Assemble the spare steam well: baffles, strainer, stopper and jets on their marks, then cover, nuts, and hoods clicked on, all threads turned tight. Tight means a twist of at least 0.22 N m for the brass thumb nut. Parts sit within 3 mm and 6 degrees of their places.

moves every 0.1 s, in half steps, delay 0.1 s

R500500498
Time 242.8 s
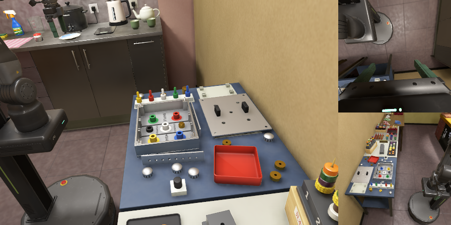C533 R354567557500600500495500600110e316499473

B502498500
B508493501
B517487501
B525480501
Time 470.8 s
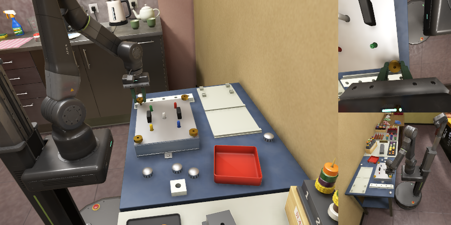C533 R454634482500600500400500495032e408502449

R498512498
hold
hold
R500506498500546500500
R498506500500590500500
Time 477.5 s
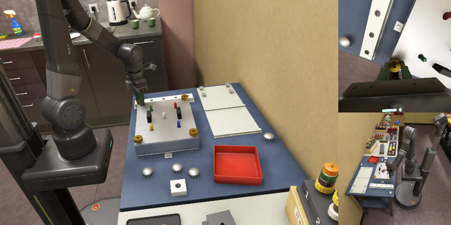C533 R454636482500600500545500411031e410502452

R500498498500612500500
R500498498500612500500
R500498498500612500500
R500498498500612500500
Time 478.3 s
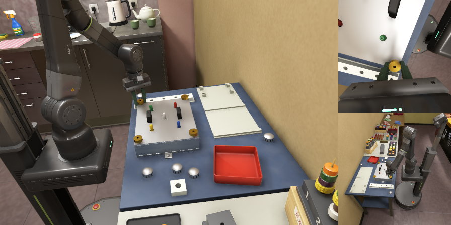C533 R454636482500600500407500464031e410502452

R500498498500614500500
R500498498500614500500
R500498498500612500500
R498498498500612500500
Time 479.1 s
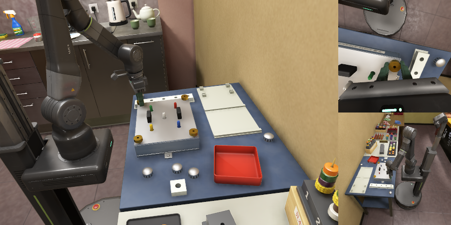C533 R454636482500600500473500596031e410502452

R498498498500612500500
R498498498500614500500
R498498498500614500500
R498498498500612500500
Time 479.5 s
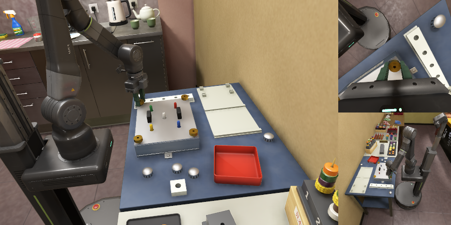C533 R454636482500600500554500584031e410502452

R498498500500612500500
R498498500500612500500
R498498500500612500500
R500498500500612500500
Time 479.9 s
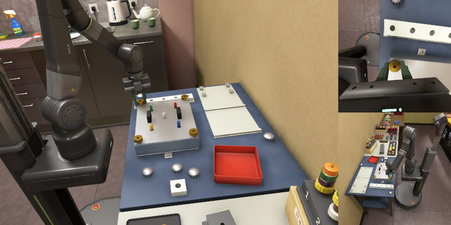C533 R454636482500600500599500517031e410502452

R500498500500606500510
R500496500500568500500
R500496500500528500500
hold
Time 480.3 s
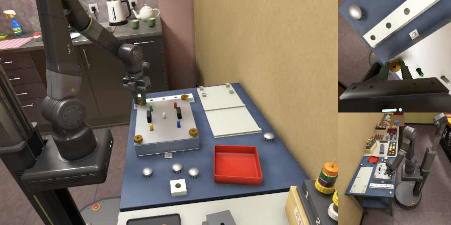C533 R454637482500600500590500457031e410502452

hold
hold
hold
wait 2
R498500498502454500500
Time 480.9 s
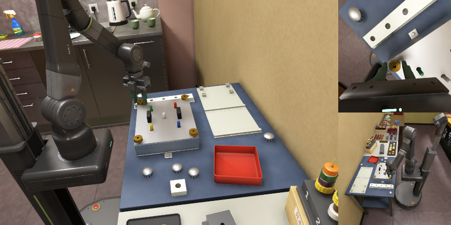C533 R454636482500600500590500456041e410502452

R498500498502406500500
R500500498500388500500
R500500498500388500500
R500500498500388500500
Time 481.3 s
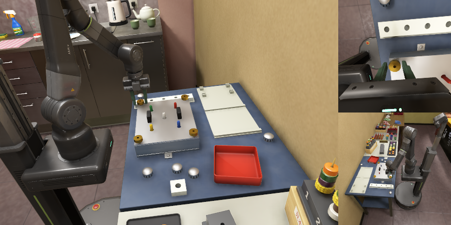C533 R454636482500600500598500519041e410502452

R500500498500388500500
R500500500500388500500
R500500500500388500500
R498498498500388500500
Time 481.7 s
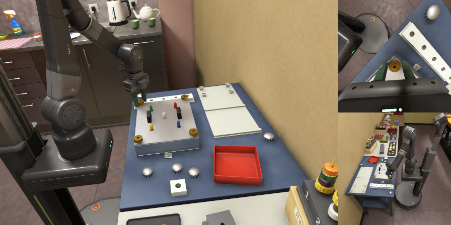C533 R454636482500600500552500586041e410502452

R498498498500388500500
R500500498500388500500
R500500500500388500500
R500500500500388500500
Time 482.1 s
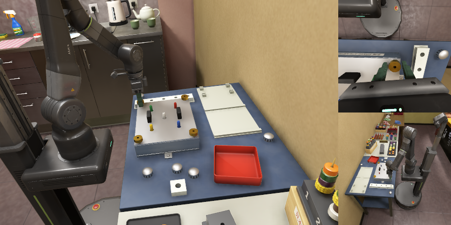C533 R454636482500600500471500596041e410502452

R500500498500388500500
R500500498500388500500
R500498498500388500500
R498498498500388500500
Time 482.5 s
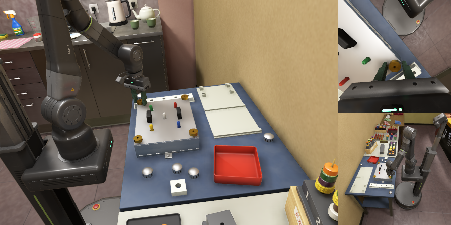C533 R454636482500600500410500543041e410502452

R498500498500388500500
R500500500500386500500
R500500500500386500500
R500500498500388500500
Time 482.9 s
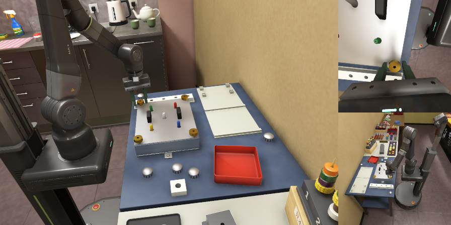C533 R454636482500600500408500461041e410502452

R500500498500388500500
R500500498500388500500
R498500500502388500500
R498498500502388500500
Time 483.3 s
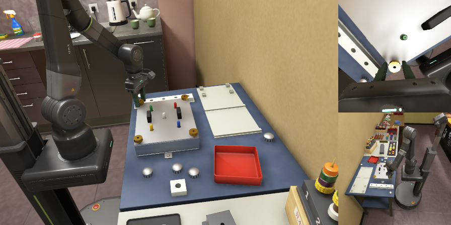C533 R454637482500600500467500406041e410502452

R500498498500388500500
R500500498500388500500
R500500498500394500460
R500500498500430500500
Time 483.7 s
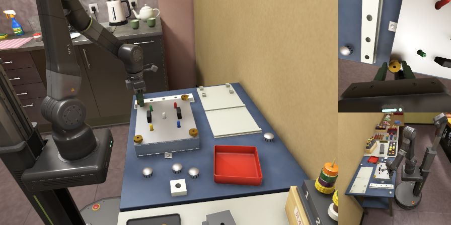C533 R454637482500600500547500412041e410502452

R500500500500470500500
hold
hold
R498498498
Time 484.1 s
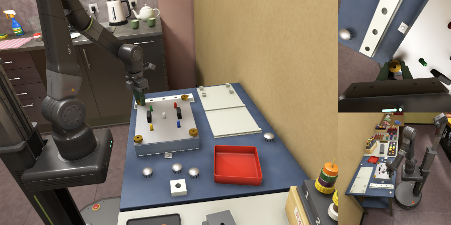C533 R454637482500600500566500424032e410502452

hold
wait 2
R498498498500546500500
R498498498500592500500
R498498498500612500500
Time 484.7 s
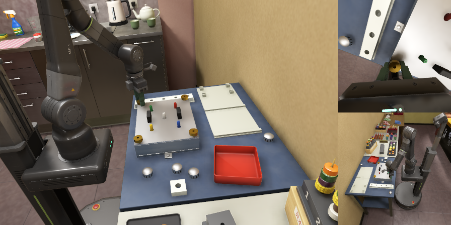C533 R454637482500600500547500412032e410502452

R498498498500614500500
R498498498500612500500
R498498498500612500500
R498498498500612500500
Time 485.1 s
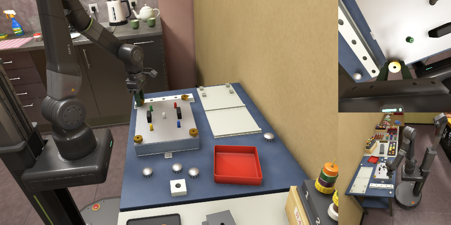C533 R454637482500600500466500406032e410502452

R498498498500612500500
R498498500500612500500
R500498500500612500500
R500498500500612500500
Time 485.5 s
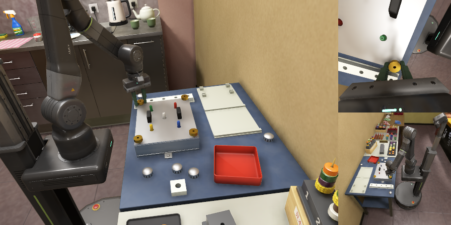C533 R454637482500600500407500462032e410502452

R500498500500612500500
R500498500500614500500
R500498500500614500500
R500498498500612500500
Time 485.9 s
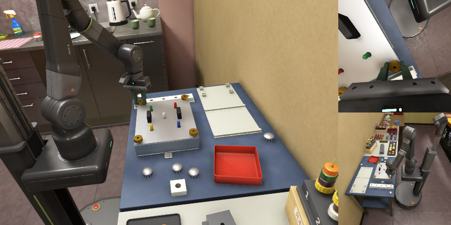C533 R454637482500600500406500534032e410502452

R500498498500612500500
R500498498500612500500
R500498498500612500500
R500498498500612502500
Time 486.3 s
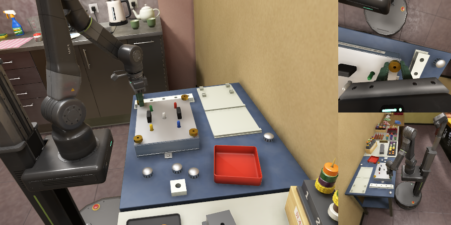C533 R454637482500600500472500596032e410502452

R500498498500612502500
R500496498500612500500
R500496498500614500500
R500496498500614500500
